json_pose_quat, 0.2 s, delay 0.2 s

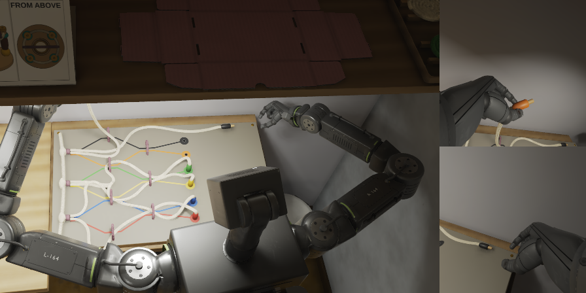R 543 -283 85, 8 57 -82, 99 -14 0, 14, tips 13 21 105, 12 58 106, 5 37 62, -8 34 55, -18 33 50. L 565 228 351, 14 -83 -54, -99 -17 0, 4, tips 15 -28 105, 13 -51 106, 6 -37 53, -8 -36 47, -18 -35 43. Base. Camera -323 307 1385, 50 -27 -82, -28 -95 14
{"right": {"position": [0.543, -0.283, 0.085], "rotation": [0.198, -0.718, -0.627, -0.228], "gripper": 0.014, "thumb": [0.013, 0.021, 0.105], "index": [0.012, 0.058, 0.106], "middle": [0.005, 0.037, 0.062], "ring": [-0.008, 0.034, 0.055], "little": [-0.018, 0.033, 0.050]}, "left": {"position": [0.565, 0.228, 0.351], "rotation": [0.309, 0.670, -0.567, 0.366], "gripper": 0.004, "thumb": [0.015, -0.028, 0.105], "index": [0.013, -0.051, 0.106], "middle": [0.006, -0.037, 0.053], "ring": [-0.008, -0.036, 0.047], "little": [-0.018, -0.035, 0.043]}, "base": [0.000, 0.000, 0.000]}

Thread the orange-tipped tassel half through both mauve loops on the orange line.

{"right": {"gripper": 0.013, "index": [0.012, 0.057, 0.105], "middle": [0.005, 0.037, 0.063]}, "left": {"position": [0.558, 0.344, 0.338], "rotation": [0.245, 0.755, -0.471, 0.384], "gripper": 0.000, "thumb": [0.015, -0.038, 0.102], "index": [0.015, -0.041, 0.102], "middle": [0.006, -0.038, 0.052], "ring": [-0.008, -0.037, 0.047]}}
